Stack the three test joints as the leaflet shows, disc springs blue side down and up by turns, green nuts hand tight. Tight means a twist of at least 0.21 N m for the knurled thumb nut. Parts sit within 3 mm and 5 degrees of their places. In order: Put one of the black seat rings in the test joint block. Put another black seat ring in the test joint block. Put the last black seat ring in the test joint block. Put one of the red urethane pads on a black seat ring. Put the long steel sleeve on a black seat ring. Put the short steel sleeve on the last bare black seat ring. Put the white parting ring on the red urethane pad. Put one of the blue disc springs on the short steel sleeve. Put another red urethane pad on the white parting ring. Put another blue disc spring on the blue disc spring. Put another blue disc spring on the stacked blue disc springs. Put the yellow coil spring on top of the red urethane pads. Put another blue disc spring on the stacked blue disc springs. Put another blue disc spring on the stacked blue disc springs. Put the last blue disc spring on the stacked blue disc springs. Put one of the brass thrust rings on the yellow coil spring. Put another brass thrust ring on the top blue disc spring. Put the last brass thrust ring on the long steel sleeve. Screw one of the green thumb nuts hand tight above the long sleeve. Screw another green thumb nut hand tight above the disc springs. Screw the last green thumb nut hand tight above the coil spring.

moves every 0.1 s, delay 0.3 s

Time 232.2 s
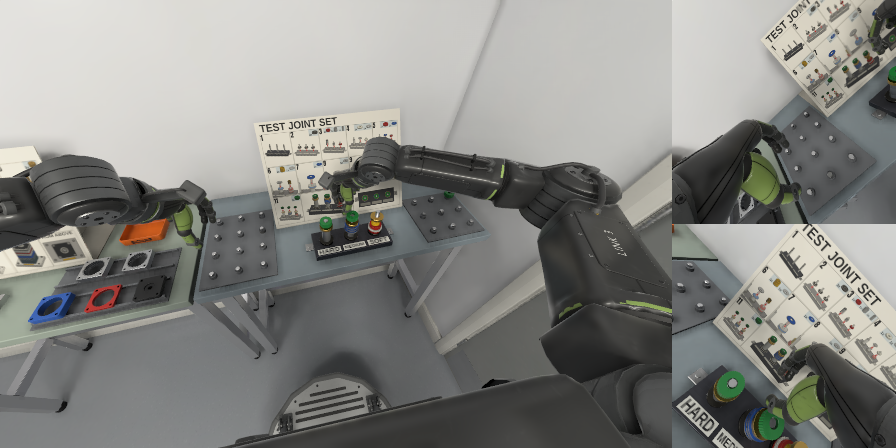C548 R507605360500600500457500590028t522530623i524573625m506573625r490541566l479539560e591558311 L429590324501600500510500400053t515487624i524419626m506419625r490460566l479461559e371541251 E490548

R501500481t497488502
R492500482t500488502
R485500488t504490501
R481500495t507494501
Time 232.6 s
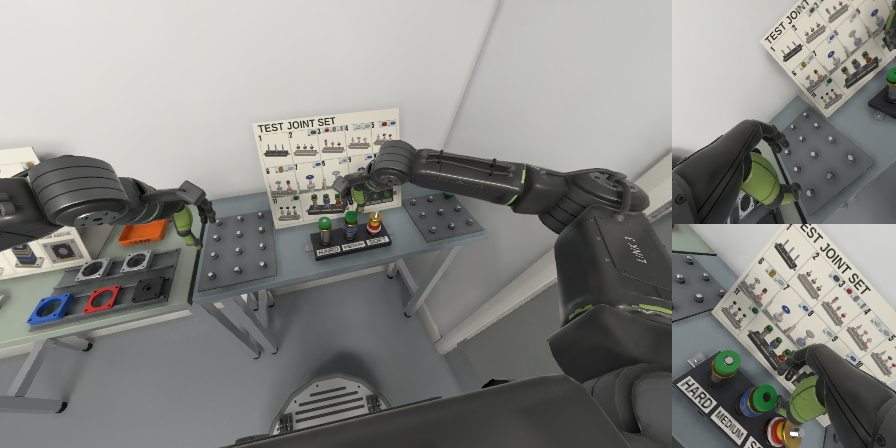C548 R511605355500600500457500590032t509527623i524573625m506573625r490541566l479539560e595558308 L428589324500600501510501400053t515487624i524419626m506419625r490460566l479461559e370541251 E490548

R481499504t509499500
R485499512t509505500
R493499517t507510500
R503499519t503514499
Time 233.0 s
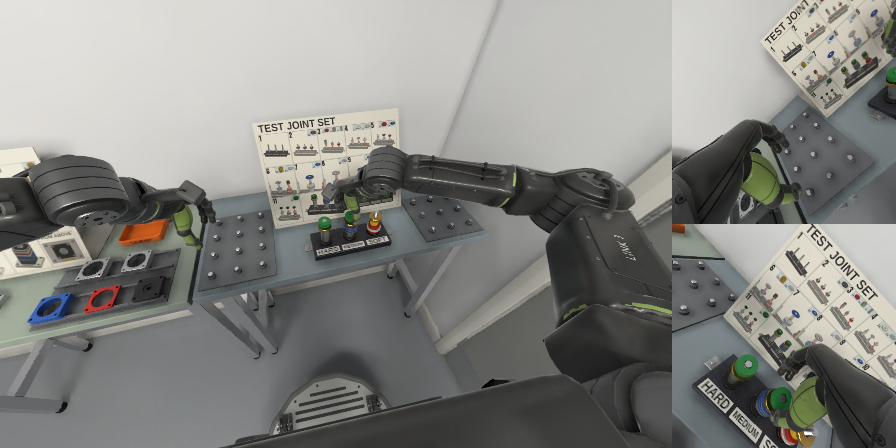C548 R505605353500600499456501590049t511509625i524573625m506573625r490541566l479539560e590559311 L428589324500600501510501400053t515487624i524419626m506419625r490460566l479461559e370541251 E490548

R512499516t498515499
R519499510t494511499
R522499502e516495492
R521500493t490499500
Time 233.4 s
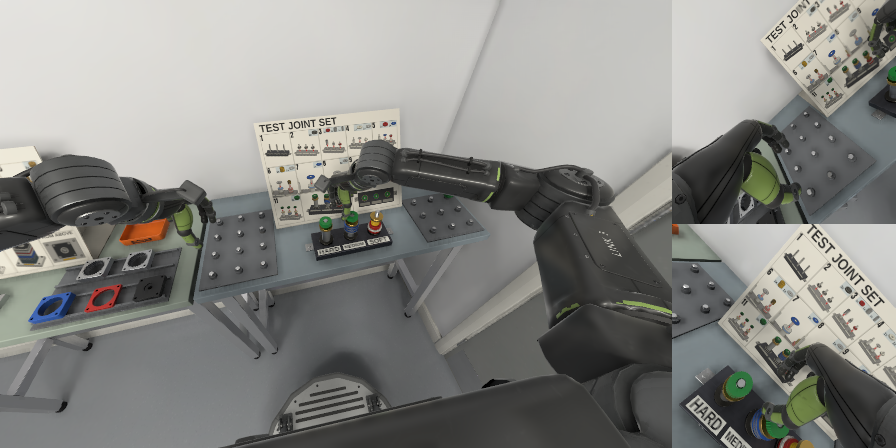C548 R505605359500600499456500590038t525520624i524573625m506573625r490541566l479539560e589559312 L429590324501600500510500400053t515487624i524419626m506419625r490460566l479461559e371541251 E490548

R514501485t490493501
R506501480t493489502
R495501481t497486503
R487500485t501488502
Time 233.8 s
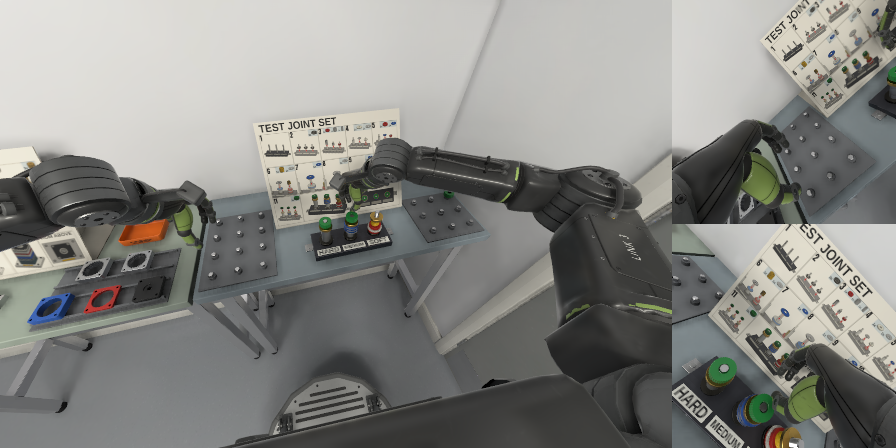C548 R511605358500600500457500590026t514533622i524573625m506573625r490541566l479539560e594558308 L428590324500600501510500400053t515487624i524419626m506419625r490460566l479461559e371541251 E490548

R482500492t505491501
R480499500t508496501
R484499509t509502501
R490499516t508508500
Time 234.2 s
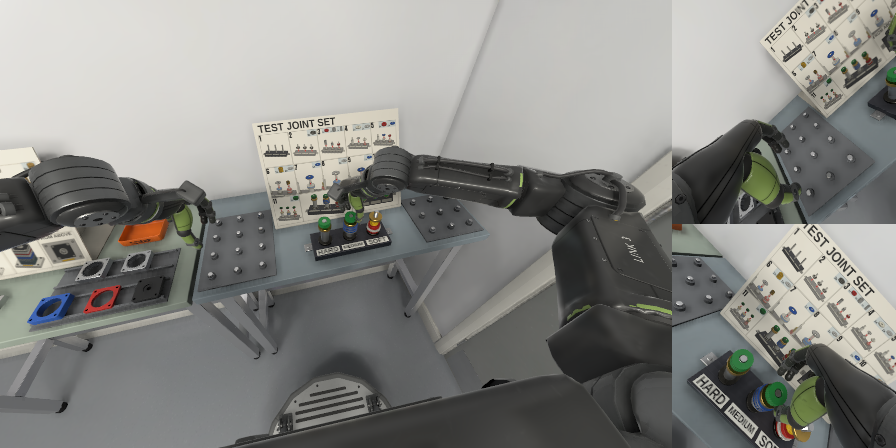C548 R507606352500600500456500590044t507515624i524573625m506573625r490541566l479539560e592558309 L428589324500600501510501400053t515487624i524419626m506419625r490460566l479461559e370541251 E490548

R499499519t505512500
R508499519t500515499
R516499514t495514499
R522499506t493510499
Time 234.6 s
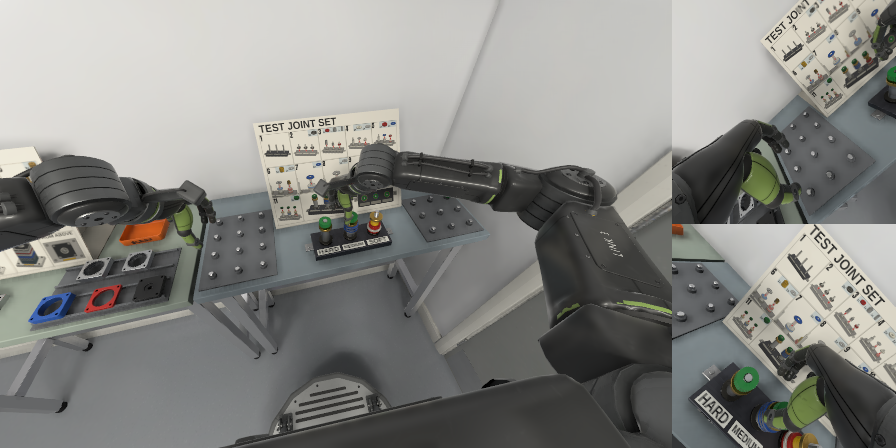C548 R503606357500600499456501590047t522511625i524573625m506573625r490541566l479539560e588559312 L429590325501600501510501400053t515487624i524419626m506419625r490460566l479461559e371541252 E490548

R522500496t490503499
R518501487t490496500
R509501482t492491501
R500501480t496487502e503498498
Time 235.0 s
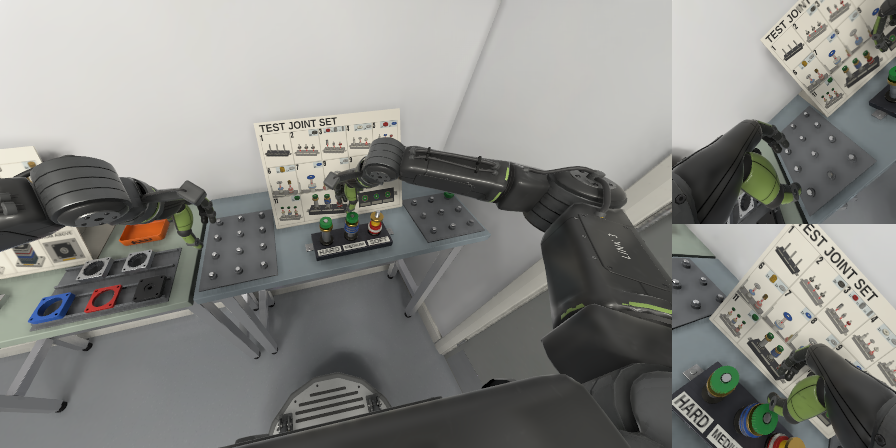C548 R509605360500600500457500590026t520532622i524573625m506573625r490541566l479539560e593559309 L429590324500600500510500400053t515487624i524419626m506419625r490460566l479461559e371541251 E490548

R490500483t500488502
R483499489t503490502
R480499497500497500500t507494502
R480499505500494500500t509500501
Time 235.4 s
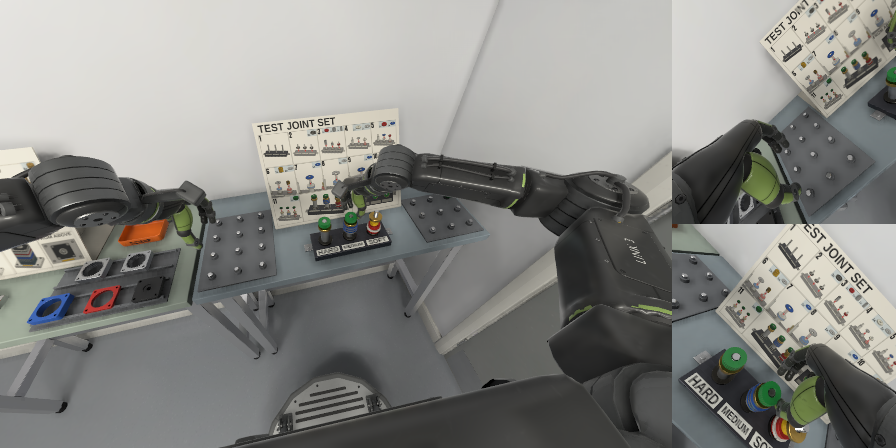C548 R510606353500600500457500590037t507522623i524573625m506573625r490541566l479539560e594558308 L428589324500600501510501400053t515487624i524419626m506419625r490460566l479461559e370541251 E490548

R486499512500493500500t510506501
R493499517500493501500t507512500
R503499519501493501500t502515499
R512499516501493500500t496516499
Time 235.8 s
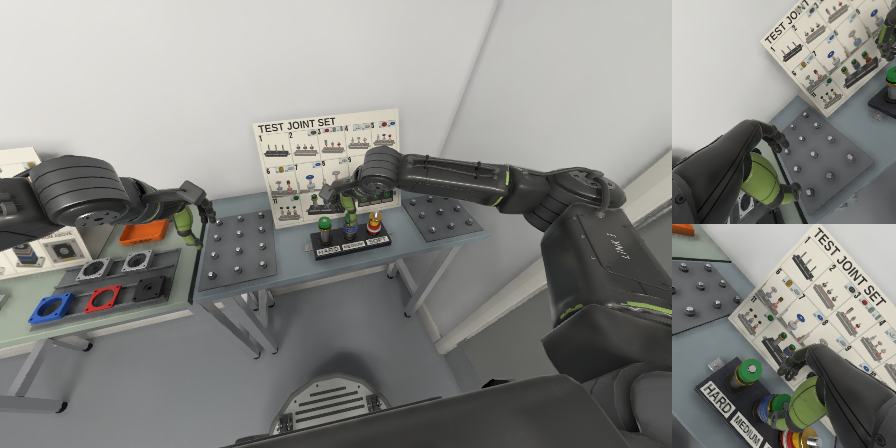C548 R503606354500600499450501587051t516507625i524573625m506573625r490541566l479539560e589559312 L428589325500600501510501400053t515487624i524419626m506419625r490460566l479461559e371541252 E490548

R519499508501493499500t493512499
R522499500501493500500t491504499
R518500490500493500500t490497500
R511501482500493500500t491492501
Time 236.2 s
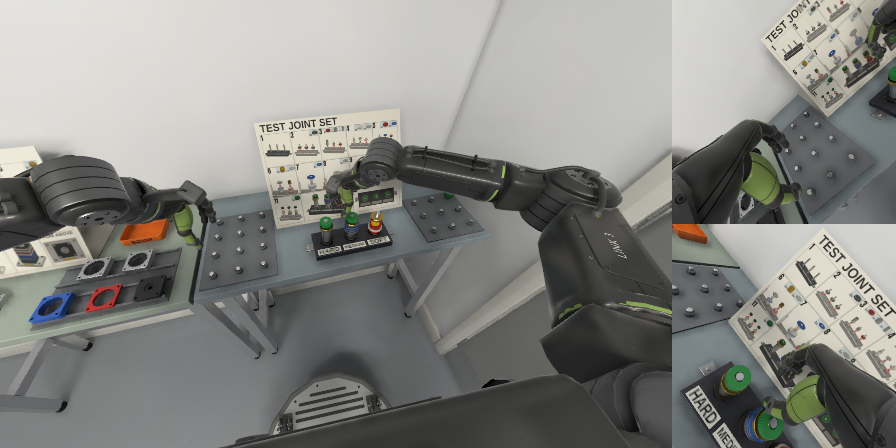C548 R506606360500600500442500581030t523529624i524573625m506573625r490541566l479539560e591559310 L429590324501600500510500400053t515487624i524419626m506419625r490460566l479461559e371541251 E490548

R503501477500492500500t494486502
R498501476499493500500t499482503e506499496
R500501480499496500500t504478504e505496497
R502499488500498500500t509483503e505498497
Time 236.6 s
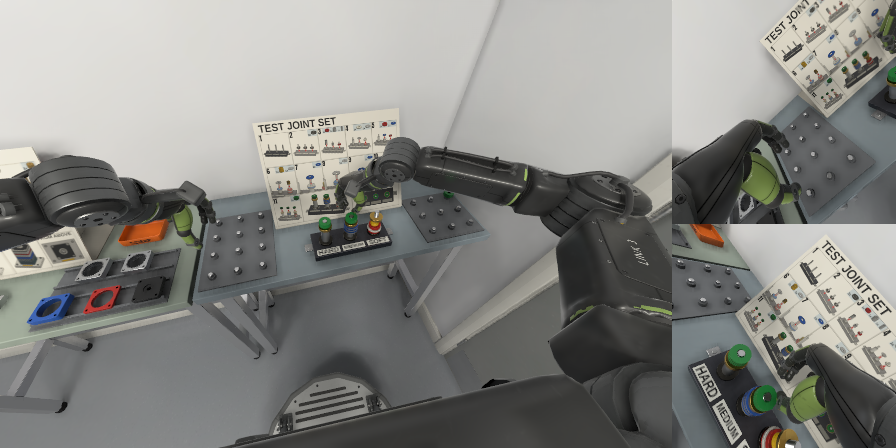C548 R510605355500600501434499575021t508537620i524573625m506573625r490541566l479539560e597559306 L428590324500600500510500400053t515487624i524419626m506419625r490460566l479461559e371541250 E490548

R503498496t507494501
Rt504502500
Rt502506500
hold
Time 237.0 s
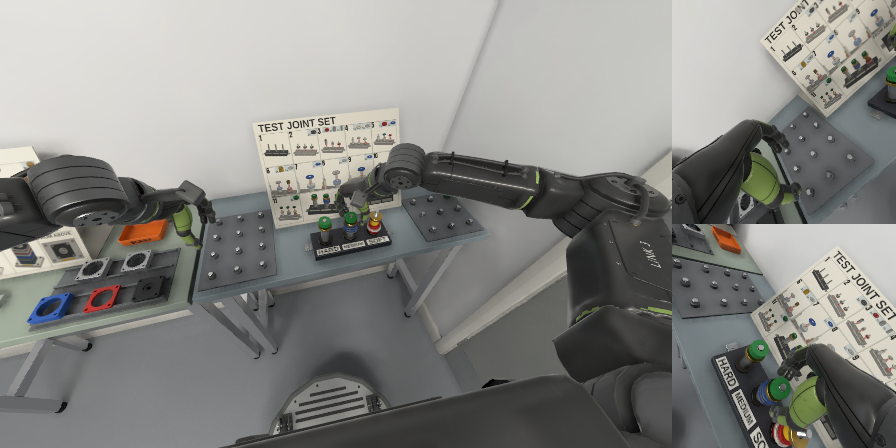C548 R510605350500600500431500572044t513514624i524573625m506573625r490541566l479539560e599558306 L428589324500600501510501400053t515487624i524419626m506419625r490460566l479461559e371541251 E490548

R501499499t500506500i500495500m500495500
Rt500505500
Rt500505500m500495500
Rt500504500i500495500m500495500
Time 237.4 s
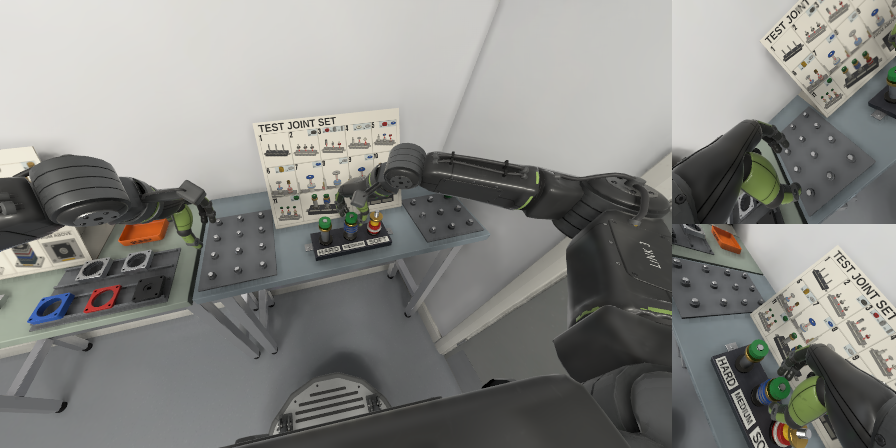C548 R510606350500600500431500572037t515520624i524573625m506573625r490541566l479539560e599558305 L429589324500600500510500400053t515487624i524419626m506419625r490460566l479461559e371541251 E490548

Rt500504500i500495500m500495500
Rt500504500i500501500m500495500
Rt500501500i500499500m500499500
Rt501512497i499493498m500494497r500500499l500500499
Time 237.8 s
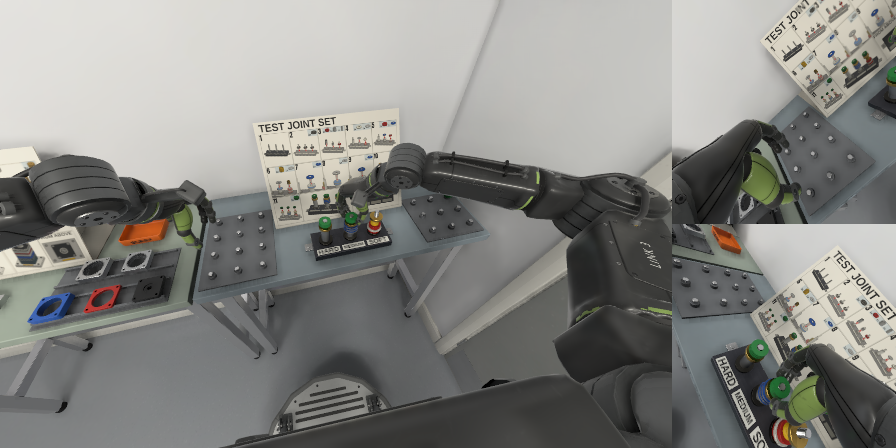C548 R510606350500600500431500572027t515525624i524568626m506566626r490541566l479539560e599558305 L428589324500600501510500400053t515487624i524419626m506419625r490460566l479461559e371541251 E490548

Rt502522493i498487497m500490495r500500497l500500497
Rt502519494i499489497l501500497
R500499499500502500500t502521493i498488497m500489496r500500497
R500499499500509500500r500500497l501501497
R500498499500516500500
R500498499500520500500r500500497
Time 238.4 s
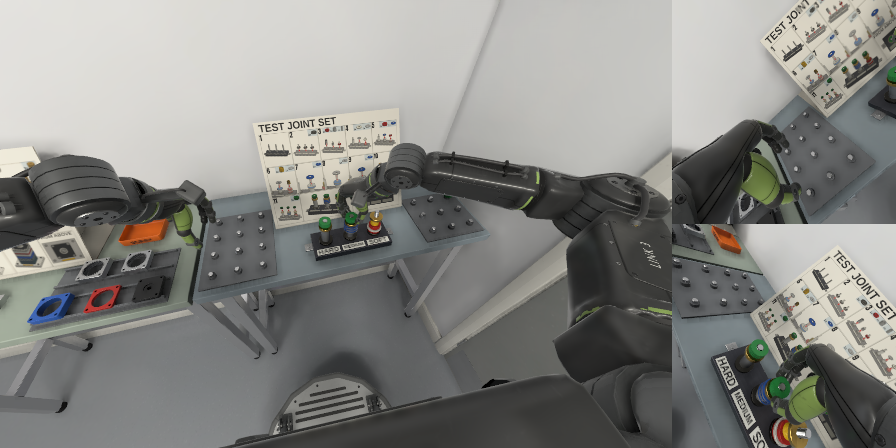C548 R510606350500600500431500572023t515528624i524567625m506565625r490541563l479539557e599558305 L428589324500600501510500400053t515487624i524419626m506419625r490460566l479461559e371541251 E490548

R501499499501521500500t506524492i499488496m499487495r500500497l500500498
R501499499501521500500t508528490i498487496m498485494l500500498
R502498500500522500500t510530488i498486495m498483492r500501497l500500498
R502498500500522500500t512530488l500501498
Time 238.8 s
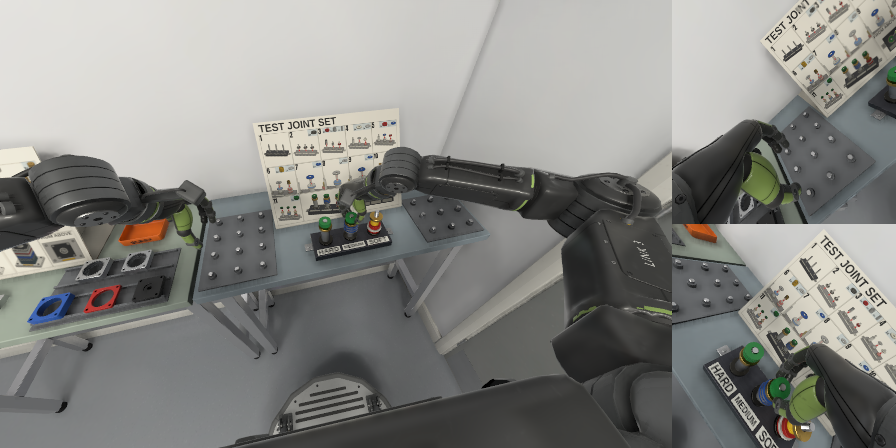C548 R510606350500600500450500587023t511528624i524565625m507566625r490541560l479540554e596559307 L428589324500600501510500400053t515487624i524419626m506419625r490460566l479461559e371541251 E490548

R501498499500521500500t514530488e484497509
R500498499500516500500t515529489i496486495m500486494r499501499
R500498499500510500500
R500498499500508500500t517529489r499501499l500501500
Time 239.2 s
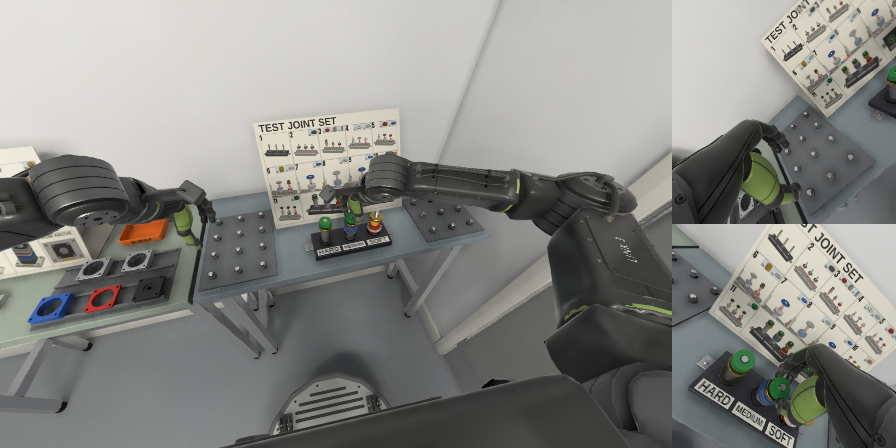C548 R510606350500600500479500598020t507529623i525564625m505564625r490541557l479540552e591559310 L428589324500600501510500400053t515487624i524419626m506419625r490460566l479461559e371541251 E490548

R501499499500498500500t518530488i496485495r500501499
hold
Rt519530488
hold
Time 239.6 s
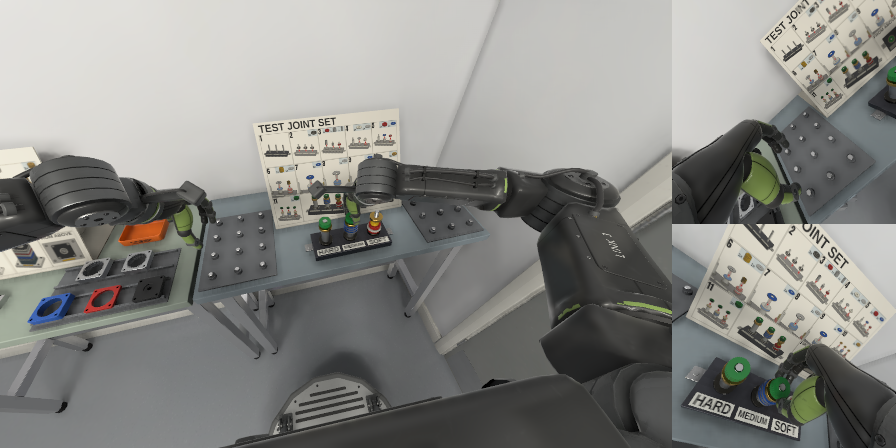C548 R510606350500600500492500600020t507529623i525565625m506564625r490542556l478541551e590559311 L429590324500600501510500400053t515487624i524419626m506419625r490460566l479461559e371541251 E490548

hold
Rt512519495i497490497m500491497
R500500499t502503500i499498500m500498500
Rt500498500i500502500m500502500
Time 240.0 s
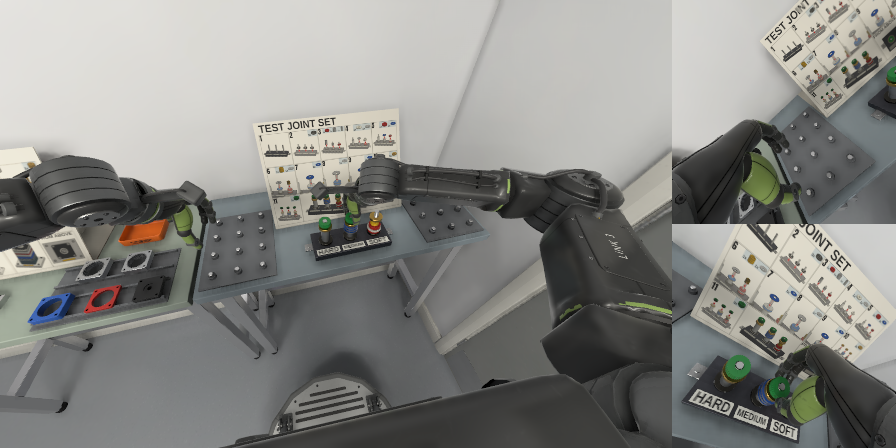C548 R511606350499600500487500599020t509529623i525565625m506564625r490543556l478542551e590559311 L428590324500600501510501400053t515487624i524419626m506419625r490460566l479461559e371541251 E490548

R500497499t500497500i500504500m500504500
R500486499t502492500i500508500m500508500r500499501l500499501
R503474501t505489501i499511500m500511500r500497503l500499504
R518474508t506492501i499506500m500507500r500498506l500499503
R533482516500501500500t505497501r500499504l501498505
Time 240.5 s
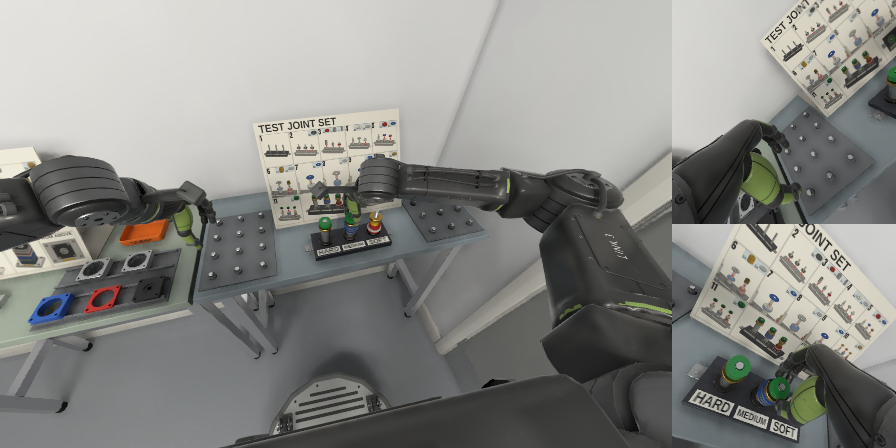C548 R511605350500600500488500599027t508526623i525568625m506567625r490543556l478542551e590558311 L428590324500600501510500400053t515487624i524419626m506419625r490460566l479461559e371541251 E490548

R543492521500503500500r500500503l500500503e527494483
R547499523500504500500t501501500r500500502l500500503e528495481
R548504524500505500500r500500502l500500502
R547506524500506500500r500500502
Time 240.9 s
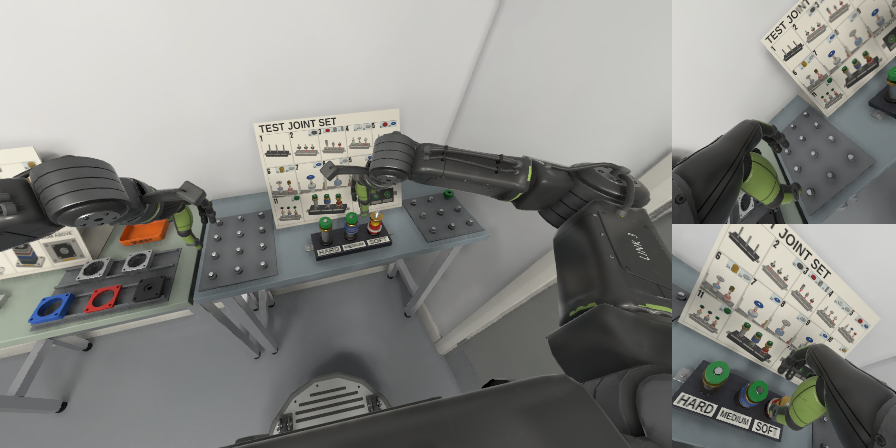C548 R520597355500600500489500599044t514517625i524576625m506575625r490540561l478539556e598555306 L429590324500600501510501400053t515487624i524419626m506419625r490460566l479461559e371541251 E490548

R546507524500507500500r500500502l501500501
R547510523500507499500r500500502l501500501
R547510523501506499500r500500502
R546510523501506500500
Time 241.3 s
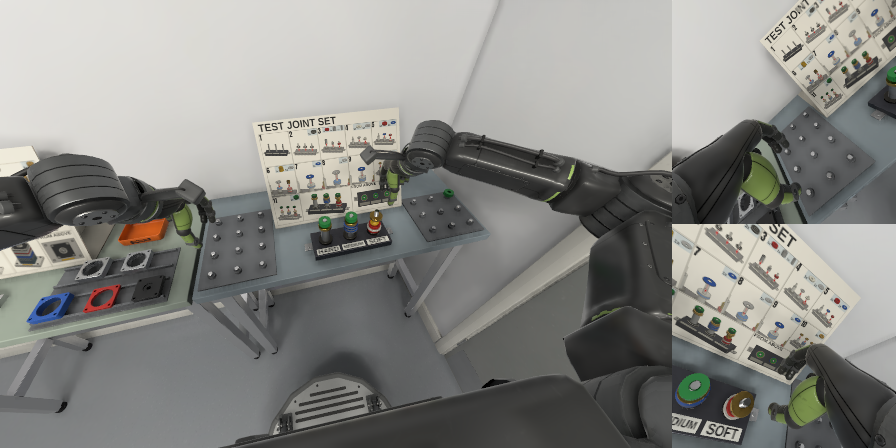C548 R540598365499600500497500600043t515518625i524576625m506575625r490540564l478539558e607555299 L428589324500600501510501400053t515487624i524419626m506419625r490460566l479461559e370541251 E490548

R546510523500507500500e508500491
R546511522500507500500e504498496
R545510523501506499500e502500498
R545511523501506499500
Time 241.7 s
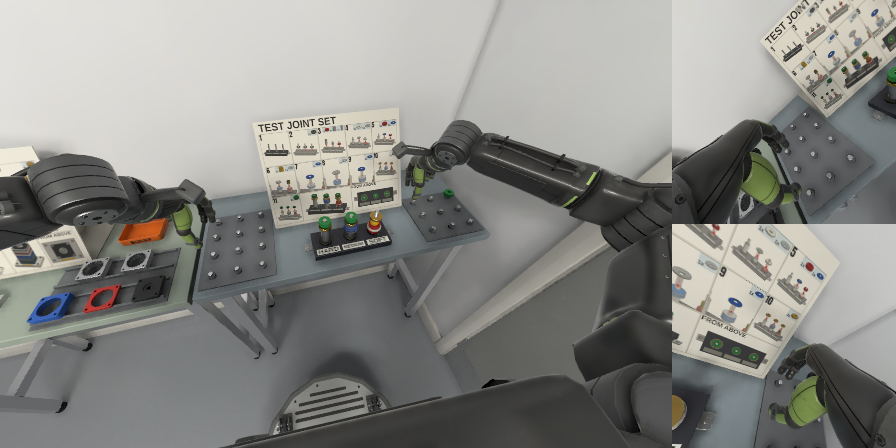C548 R560603376499600500507500600043t515518625i524576625m506575625r490540566l479539559e611556294 L428589324500600501510501400053t515487624i524419626m506419625r490460566l479461559e370540251 E490548

R545510522500506500500
R544511522500505500500
R539515520
R532521515501501499500
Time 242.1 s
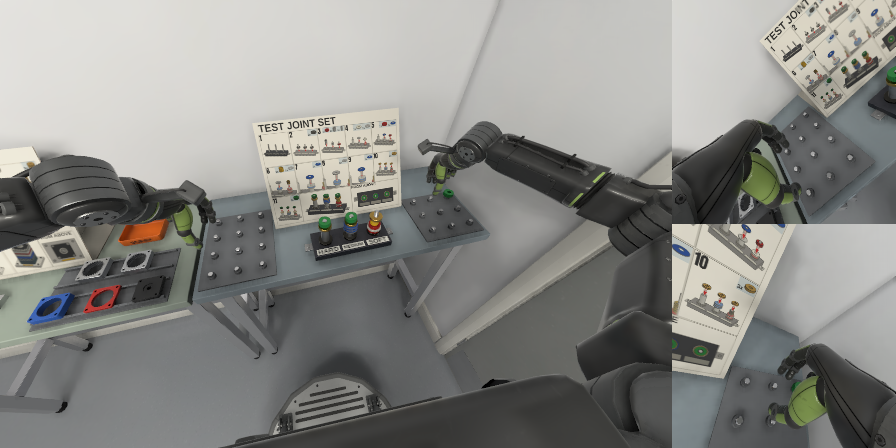C548 R580608386500600499516501599043t515518625i524576625m506575625r490540566l479539559e611557294 L428589324500600501510501400053t515487624i524419626m506419625r490460566l479461559e370541251 E490548

R519524509
R507524503
R501516500
R499507499
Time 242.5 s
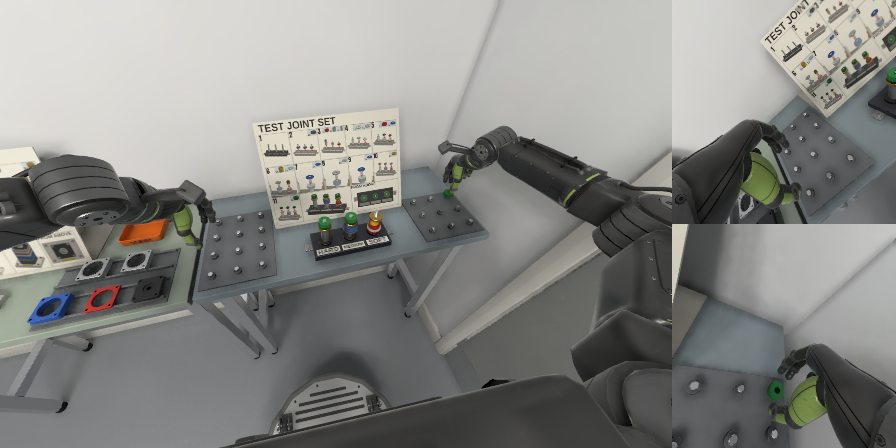C548 R596616394500600499520501598043t515518625i524576625m506575625r490540566l479540559e609561296 L428589324500600501510501400053t515487624i524419626m506419625r490460566l479461559e370541251 E490548

R499502499
hold
hold
hold
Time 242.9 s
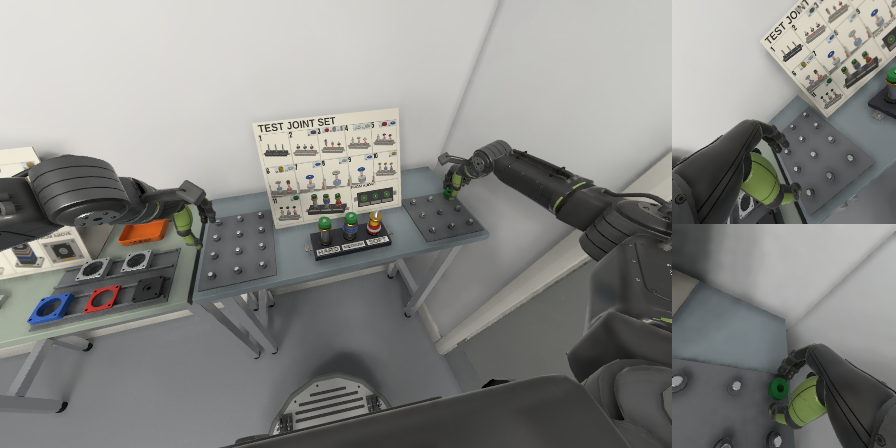C548 R597623394500600500520500598043t515518625i524576625m506575625r490540566l479539559e608563296 L428589324500600501510500400053t515487624i524419626m506419625r490460566l479461559e370541251 E490548

hold
R499498499
R498498498
hold
R499498499
hold
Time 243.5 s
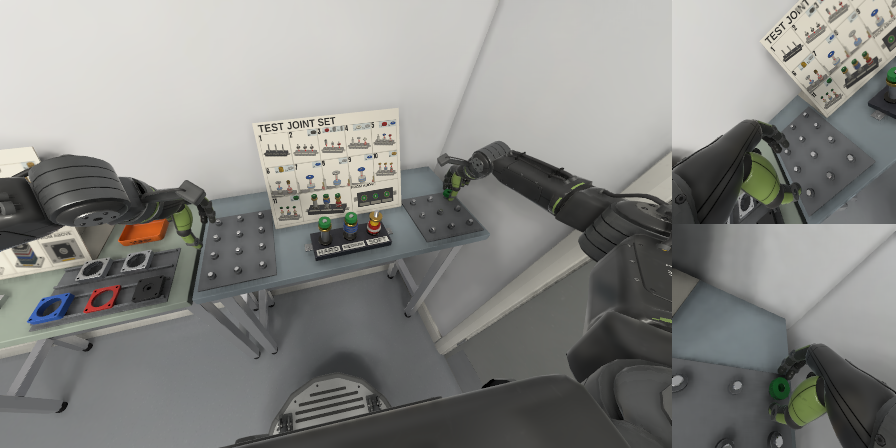C548 R596623394500600500520500598043t515518625i524576625m506575625r490540566l479540559e608563296 L428589324500600501510500400053t515487624i524419626m506419625r490460566l479461559e370541251 E490548

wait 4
Rt500505500i500495500m500495500
hold
Rt500505500i500495500m500495500
Rt500505500i500495500m501495500
Rt500505500i500495500m501495500
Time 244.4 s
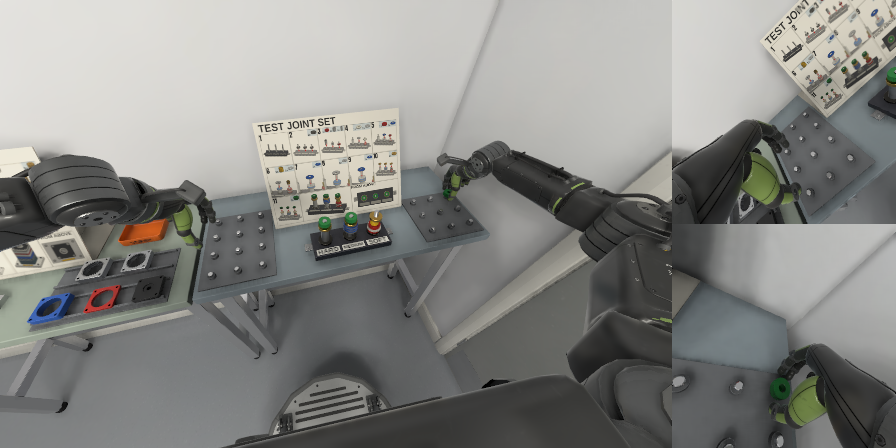C548 R596623394500600500520500598036t515521625i524572625m506572625r490540566l479539559e608563296 L428589324500600501510500400053t515487624i524419626m506419625r490460566l479461559e370541251 E490548

Rt500505500i500495500m500495500
Rt500500499i500495500m500499500
Rt500502499i499499499
Rt501508498i499497499m500497499r500500499
